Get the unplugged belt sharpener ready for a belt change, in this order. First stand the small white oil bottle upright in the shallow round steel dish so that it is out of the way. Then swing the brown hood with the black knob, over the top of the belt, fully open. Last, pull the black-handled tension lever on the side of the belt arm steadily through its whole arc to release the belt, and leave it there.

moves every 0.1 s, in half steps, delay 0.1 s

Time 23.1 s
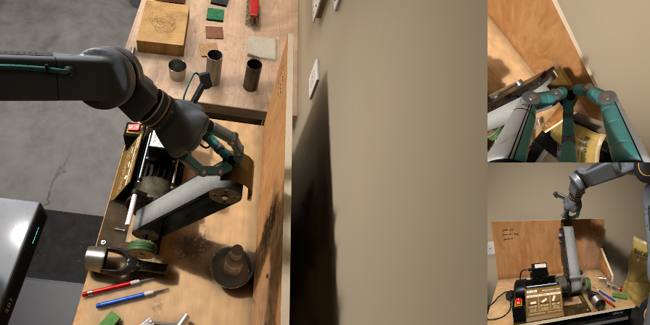C556 R512655352574567494527463411010t500489645i515508647m490505646e389608334

R551488494501500506500
R549492494501500506500
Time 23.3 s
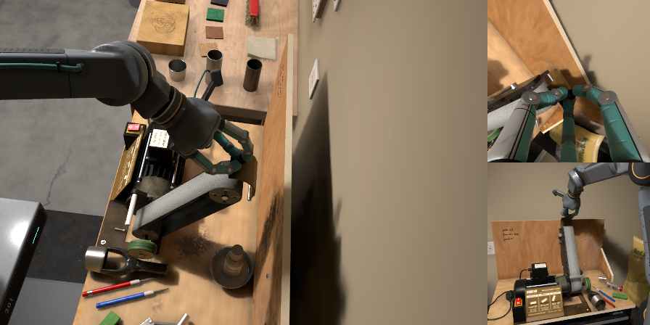C556 R516653352572569494528463411008t500490645i513508646m490505646e393609335

R545496496501500506500i486492493
R543498495t500506497
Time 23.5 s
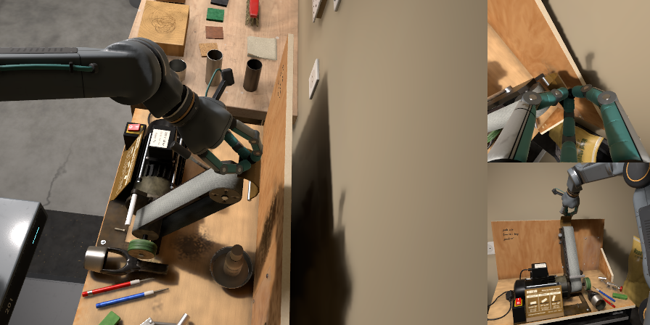C556 R519652352571570495528464411007t500491645i512507646m491506645e398611335

R537500497499500504500
R531502496
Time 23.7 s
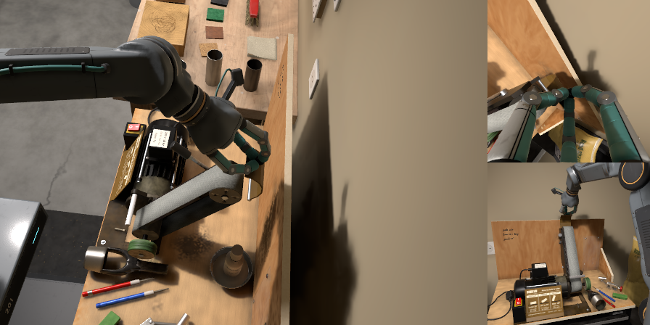C556 R523652351570571495529465411006t500491645i511507646m492506645e402612336

R520504499
R512504500502500500500i488494493m511495494
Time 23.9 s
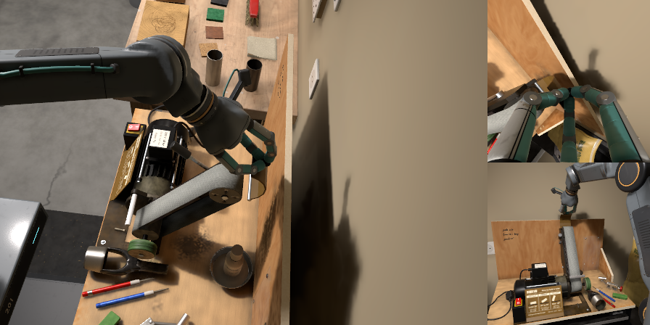C556 R525651351569572494529465411004t500492644i511506646m492505645e405613336

Ri489494493
hold
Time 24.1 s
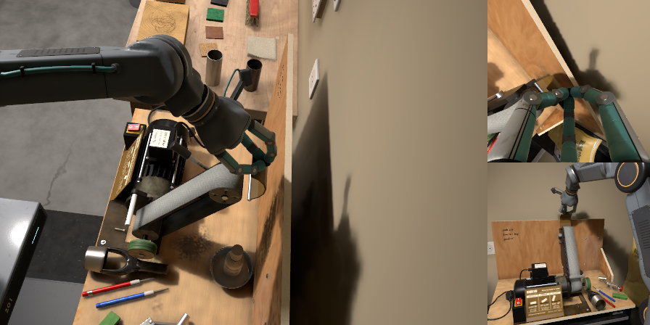C556 R525651351569572494529465411004t500491645i510506645m492505645e406614337

Ri490495494
Rt500501499i495497497m507498497
Rt500501500i497499499m503499499
R512502500t500501500i500500501m501500500
R512502500t500499500i502501500m499501500
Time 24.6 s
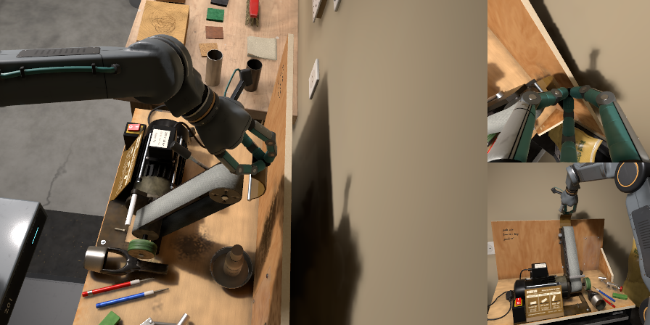C556 R525651351569572495529465411005t500490645i510506645m491505646e406614337

Rt500497500i504502500m498503500
R506498499t500496499m498503499
